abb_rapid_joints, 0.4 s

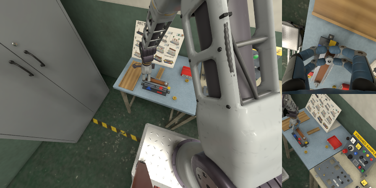R joints -36 48 106 -1 27 17, 635 320 916, 0 0 -100, 94 33 0, 3, tips 18 -11 127, 18 8 126, -18 17 130, -18 -16 130. Torso joints 548. Camera 187 210 1502, 46 15 -88, 31 -95 0
MoveAbsJ [-36.1,47.6,105.8,-0.5,26.7,17.1], vmax, fine, tool0;
g_MoveTo 3.4;
Set_thumb [18.4,-11.3,127.3];
Set_index [18.4,8.1,126.0];
Set_middle [-18.4,17.3,129.6];
Set_ring [-18.4,-16.0,129.5];
Set_torso [548.2];

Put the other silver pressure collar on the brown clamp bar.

MoveAbsJ [-36.1,48.8,105.5,-0.5,25.6,17.1], vmax, fine, tool0;
g_MoveTo 3.2;
Set_index [18.4,7.8,125.7];
Set_middle [-18.4,7.8,125.5];
Set_ring [-18.4,-6.9,125.5];
